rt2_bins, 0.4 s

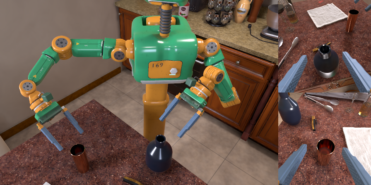R 374 -358 1074, 50 61 -61, 77 -63 -1, 80. L 363 -2 1115, 46 -65 -61, -81 -58 0, 80. Camera 846 -128 1695, -75 2 -66, 3 100 0

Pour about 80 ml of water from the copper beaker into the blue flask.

0 135 134 102 128 128 123 0 135 119 115 128 128 128 0
